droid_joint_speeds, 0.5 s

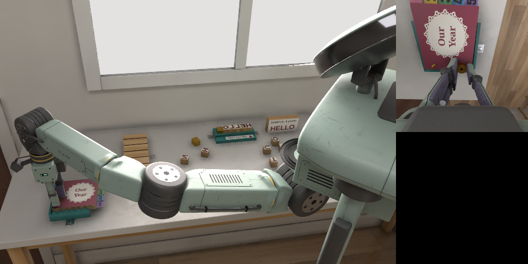R joints -57 104 91 55 78 97 -44, 804 314 63, 0 0 -100, -71 71 0, 20. Torso joints 575. Base. Camera 81 703 815, 44 -68 -58, -83 -56 2

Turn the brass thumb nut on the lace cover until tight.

[0.01, -0.04, -0.07, -0.01, 0.08, 0.04, 2.05, 1.00, 0.000, 0.000, 0.000, 0.000]
